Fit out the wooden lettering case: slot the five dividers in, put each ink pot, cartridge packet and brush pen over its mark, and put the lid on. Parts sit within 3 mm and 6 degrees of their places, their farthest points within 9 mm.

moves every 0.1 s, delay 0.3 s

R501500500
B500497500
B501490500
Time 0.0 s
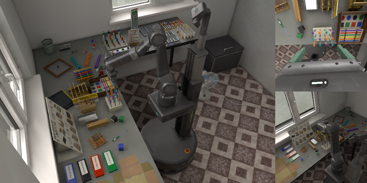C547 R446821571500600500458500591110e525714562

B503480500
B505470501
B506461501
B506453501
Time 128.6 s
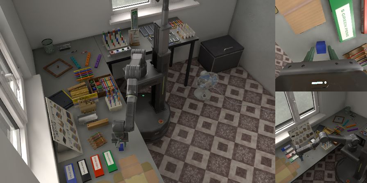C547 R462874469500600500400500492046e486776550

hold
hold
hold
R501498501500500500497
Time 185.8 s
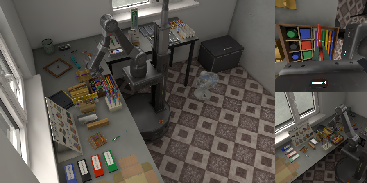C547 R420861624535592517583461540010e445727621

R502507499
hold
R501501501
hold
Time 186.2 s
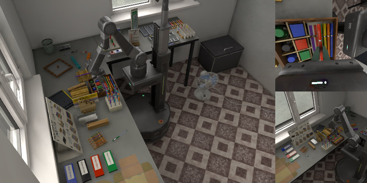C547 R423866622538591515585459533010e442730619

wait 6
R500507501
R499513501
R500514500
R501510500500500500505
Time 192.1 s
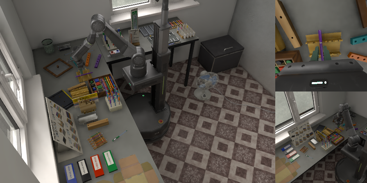C547 R367871656500600500464500593015e422739644

R501510500
R501506500
hold
hold
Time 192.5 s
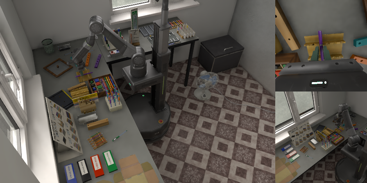C547 R367876656500600500464500593015e419742643

R501499500500500500495
hold
hold
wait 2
R501500499500500500497
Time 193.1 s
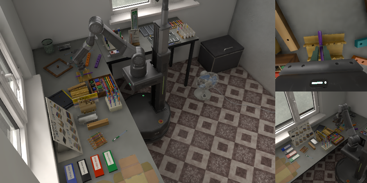C547 R367877656500600500464500593015e418742643

hold
hold
R501500499500500500497
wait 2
R501490499
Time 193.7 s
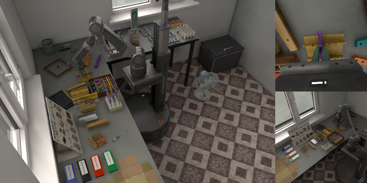C547 R367877656500600500464500593010e418742643

R503480498500501501500
R510473495501507501500
R517473491503514501500
R520478488504517501500
R521485487504518501500
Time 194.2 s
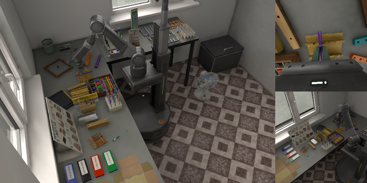C547 R368870655500600501468499595010e423738643

R522491487504519500500
R522493487504519500500
R522494487504519500500
R522495487504519500500
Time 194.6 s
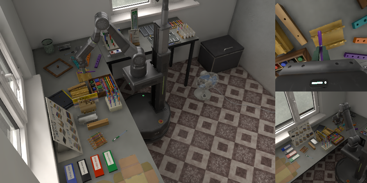C547 R377863650500600507494493600010e432731638

R522497488504519499500
R522497488504518498500
R522497487504518498500
R522498487504519498500
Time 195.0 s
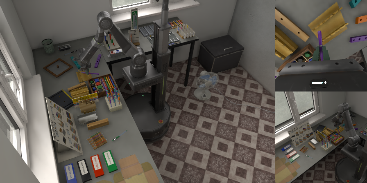C547 R386862644503599513522487597010e438728634

R522498488504519499500
R522497488503519498500
R522497487503519498500
R521498487503518497500
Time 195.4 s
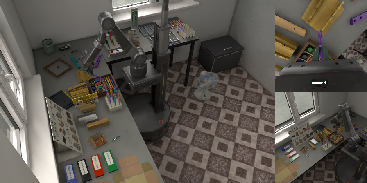C547 R395861639509598517547480586010e441727630

R522499487503518497500
R522499488503519497500
R522499488502519497500
R522501488502518496500
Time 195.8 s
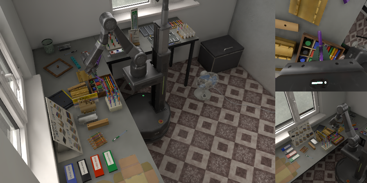C547 R404860633518597518568475569010e444726627

R521503488502518496500
R520505489502517496500
R516509492501513497500
R510512494500508499500
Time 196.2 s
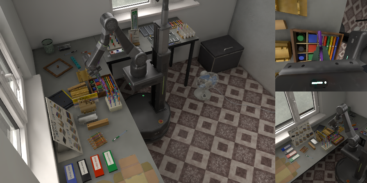C547 R413861628527595515583469547010e445726624

R505511497500504500500
R502507500
hold
hold
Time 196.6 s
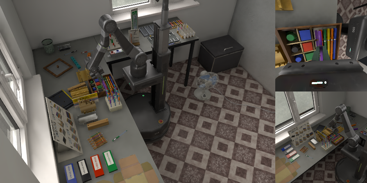C547 R418865625532594512587466534010e443728622

hold
R501500500
R501501500
R501507500
R500512501
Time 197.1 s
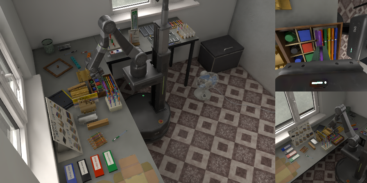C547 R418866625532594512588466534010e442729621

R500513501
R500510500500500500505
R501505500
hold
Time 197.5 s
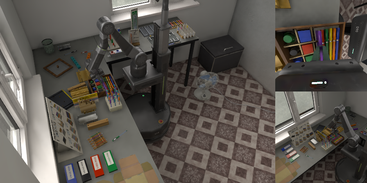C547 R417870625532594512587466534010e438731620

hold
hold
hold
hold
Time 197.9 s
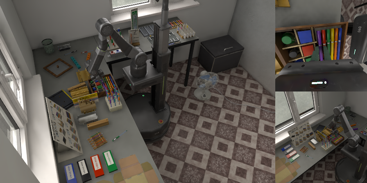C547 R417872625532594513587466534015e437732619

hold
R501500500
hold
R501501501
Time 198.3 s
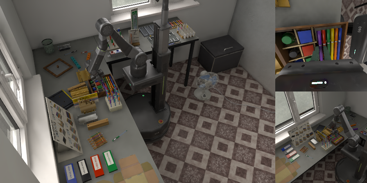C547 R417872625532594513587466534015e437732619

hold
hold
R500492501
R497483503
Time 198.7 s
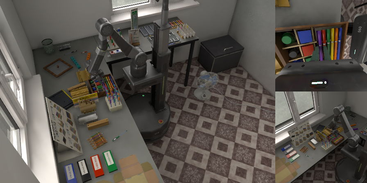C547 R417872625532594512587466534015e437732619

R483480511500497502500
R467482519500493503520
R457489525499492504500
R453495527499491505500
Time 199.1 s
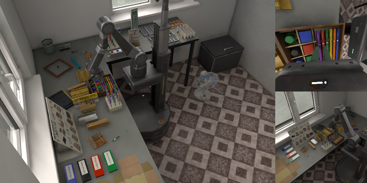C547 R414866627531594513587467536015e440729622

R452498527500491505500
R452499527500490505500
R452501527499490505500
R452501527499490505500
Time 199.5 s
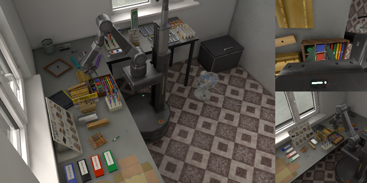C547 R395863638523596515584472547035e435731629

R453501527499491505500
R453500527499491505500
R453500527498491505500
R453500527498490504500
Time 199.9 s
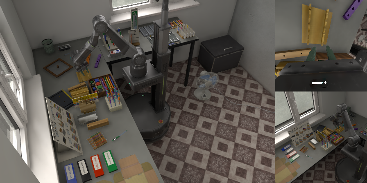C547 R374864650515598516578478559035e426737635

R453500527499490504500
R453500526499491505500
R453500526498491505500
R453500527498490505500
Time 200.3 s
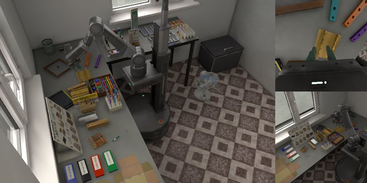C547 R353864662507599515569484570035e417744642

R453500527498490504500
R453500526497491504500
R454501526497491504500
R454502526497491504500
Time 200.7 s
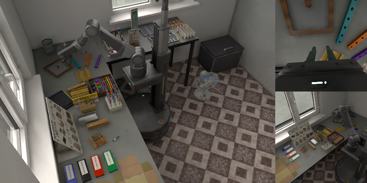C547 R333864673499599512560491580035e408754649

R456505524498491504500
R460509522498492504500
R472512516498494503500
R484514509499496502500
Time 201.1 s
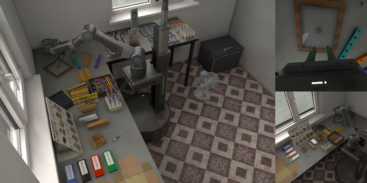C547 R313866685493599507549497587035e398770657

R494511503
R499506501
R501501500
R501500500
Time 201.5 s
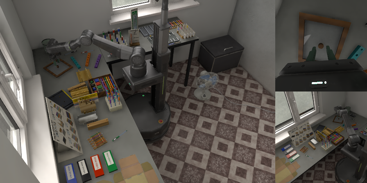C547 R304872689490599505543500590035e393782660

hold
hold
hold
hold
R501498499
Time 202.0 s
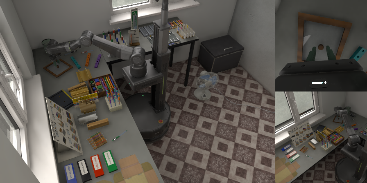C547 R304872690490599505543500590035e393782660

R501497499
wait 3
R502504499
R502509499
R501513499
R501512499
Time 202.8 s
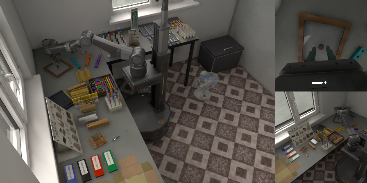C547 R304872689489599505543500590035e393782660

R501509499
R501506499
hold
R501500500
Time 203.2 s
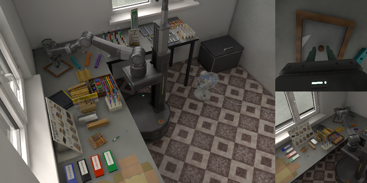C547 R304878689490599505543500590035e392785660

R501499500500500500465
hold
hold
hold
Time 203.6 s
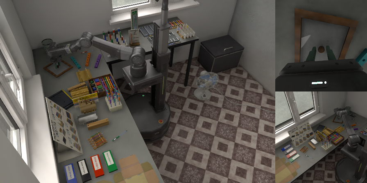C547 R304879689490599505543500590035e392786660

hold
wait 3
R501489500
R502479499
R505466497500499501500
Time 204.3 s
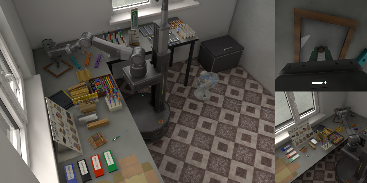C547 R304879689490599505543500590021e392786660

R511460494500498500500
R524464486500494500500
R538476477500490500500
R546485472500488500500
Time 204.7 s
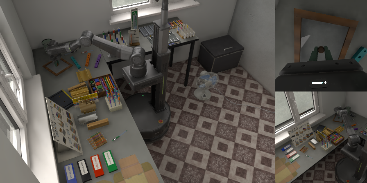C547 R305869688489599505542500591021e395776660

R547490472500487499500
R547494472500487499500
R548496471500487500500
R548497471500488500500
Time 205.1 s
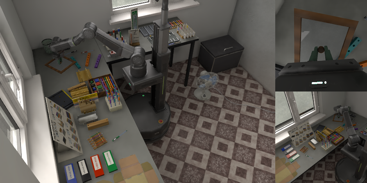C547 R321860679488599504528500596021e407755654

R548496471500488499500
R547496472500487499500
R547496472500487500500
R548497472500488500500
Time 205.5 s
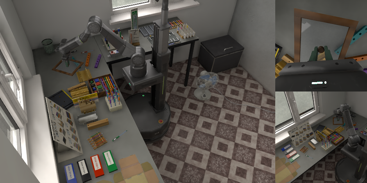C547 R340859667488599502510500600021e419741648

R548497471500488499500
R548496471500487499500
R547496471499487500500
R548497472499487500500
